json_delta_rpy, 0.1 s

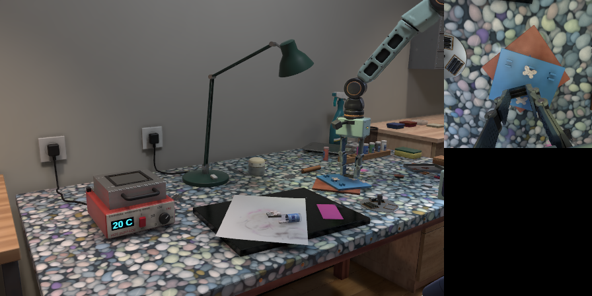R 424 125 805, -1 0 -100, 96 28 -1, 36. Base. Camera -431 1159 1176, 83 -51 -22, -52 -85 0

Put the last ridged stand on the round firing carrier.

{"arm": {"position": {"x": 0.0, "y": 0.0, "z": -3.9}, "rotation": {"roll": 0.0, "pitch": 0.0, "yaw": 0.3}, "grip": 0.23}}
